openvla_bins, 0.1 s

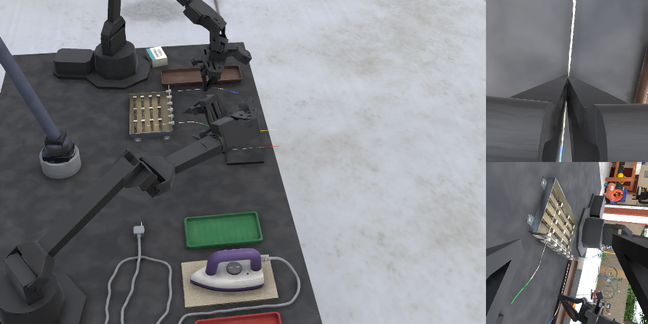R -129 -99 1663, -72 -9 69, -32 -84 -44, 66. L -109 -223 1949, -18 77 61, -17 -63 76, 0. Camera 1122, 2 -76 -64

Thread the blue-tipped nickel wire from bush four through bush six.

128 128 128 128 128 128 255 126 128 128 128 128 129 0
